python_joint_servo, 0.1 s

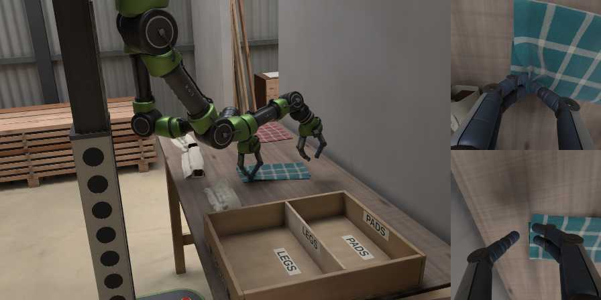R joints -22 25 76 -22 -61 -149, 668 -23 93, 9 -1 -100, -99 9 -9, 21, tips 0 -19 145, 12 18 146, -12 19 146. L joints -34 -7 108 -21 -67 -146, 432 31 33, 0 -1 -100, 100 -4 0, 0, tips 0 13 145, 12 -5 148, -12 -3 146. Torso joints 711. Base. Camera -13 -1382 685, 23 91 -35, 97 -26 -4
right.servo_j([-0.391, 0.438, 1.332, -0.378, -1.072, -2.603])
right.gripper.move(0.021)
right.move_thumb(0.000, -0.019, 0.145)
right.move_index(0.012, 0.018, 0.146)
right.move_middle(-0.012, 0.019, 0.146)
left.servo_j([-0.589, -0.119, 1.889, -0.370, -1.176, -2.548])
left.gripper.move(0.000)
left.move_thumb(0.000, 0.013, 0.145)
left.move_index(0.012, -0.005, 0.148)
left.move_middle(-0.012, -0.003, 0.146)
torso.move(0.711)
base.move(0.000, 0.000, 0.000)

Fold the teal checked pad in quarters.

right.gripper.move(0.020)
right.move_thumb(0.000, -0.020, 0.145)
right.move_index(0.012, 0.019, 0.147)
right.move_middle(-0.012, 0.018, 0.146)
left.servo_j([-0.579, -0.105, 1.874, -0.364, -1.171, -2.557])
left.move_thumb(0.000, 0.004, 0.142)
left.move_index(0.012, 0.006, 0.143)
left.move_middle(-0.012, 0.003, 0.143)
